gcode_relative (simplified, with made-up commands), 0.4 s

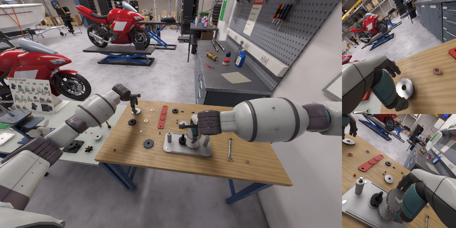R 566 -73 136, 1 0 -100, 100 0 1, 72, tips 21 11 153, 34 103 155, 9 104 154. L 821 392 59, 0 -1 -100, -96 -28 0, 83, tips 22 -6 153, 34 -110 155, 9 -110 155. Base. Camera 158 10 670, 71 9 -70, 12 -99 0

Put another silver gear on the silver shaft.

T1 G91 G1 X0.0 Y0.0 Z0.0 A0.0 B0.0 C0.0 S57.5
T2 G91 G1 X2.0 Y2.3 Z-3.8 A0.3 B0.1 C0.5 S83.3
